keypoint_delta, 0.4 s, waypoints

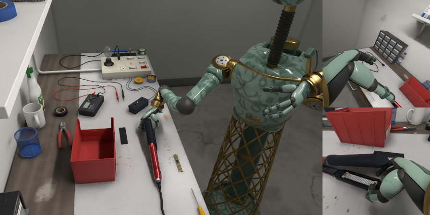R -7 821 957, 22 70 -68, -97 19 -13, 14, tips 15 21 91, 14 58 92, 6 37 61. L 317 425 650, -86 43 29, 25 -16 96, 81, tips 13 10 103, 18 -89 104, 3 -89 105. Camera 839, 3 58 81, 100 -5 0

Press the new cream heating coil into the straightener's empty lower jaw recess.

R499483541496500500504499501t500500500i500500500m500500501 L499500501501499501501499501
